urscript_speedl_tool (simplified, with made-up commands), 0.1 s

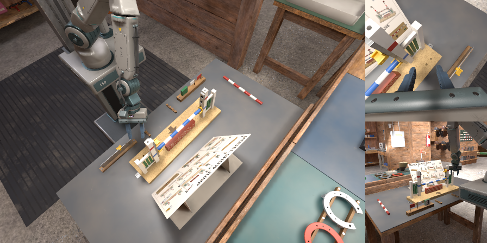R -225 746 358, 0 85 -52, -100 -1 -1, 44. Base. Camera 1686, -3 87 49, 100 3 0

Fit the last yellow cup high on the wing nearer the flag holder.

speedl(in_tool([-0.055, 0.119, 0.039, 0.39, 0.08, -0.55]), a=5)
rq_move(153)
set_base([0.000, 0.000, 0.00])
